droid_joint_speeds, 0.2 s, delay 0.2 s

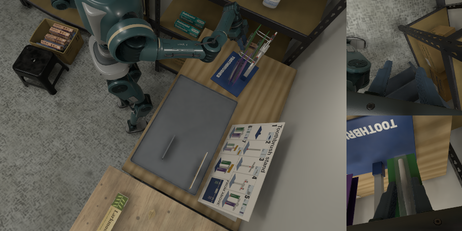R joints 77 16 -89 61 -139 93 -74, 638 -211 982, 34 -56 -76, 86 52 0, 25. L joints -53 12 7 125 9 -55 97, 163 308 751, 31 6 -95, 95 6 31, 40. Torso joints 477. Base. Camera -58 -775 2002, 19 30 -94, 93 -36 7

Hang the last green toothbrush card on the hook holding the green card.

[0.00, -0.01, -0.02, -0.17, -0.02, -0.09, -0.06, 0.79, 0.00, 0.00, 0.00, 0.00, 0.00, 0.00, 0.00, 0.63, 0.000, 0.000, 0.000, 0.00]
